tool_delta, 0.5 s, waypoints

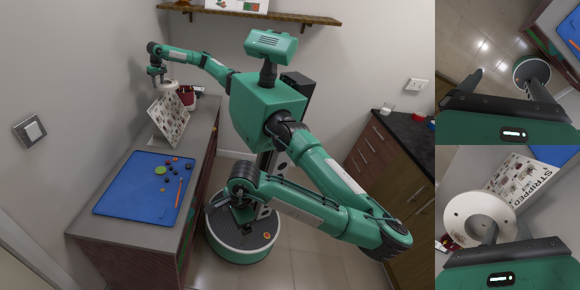R -329 547 1228, -1 100 0, -69 -1 -73, 42. L 89 586 341, 0 100 0, -37 0 93, 110. Base. Camera 900, 4 63 77, 100 -7 0

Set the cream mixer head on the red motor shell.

R412324520502501462490 L499500500 B500500500
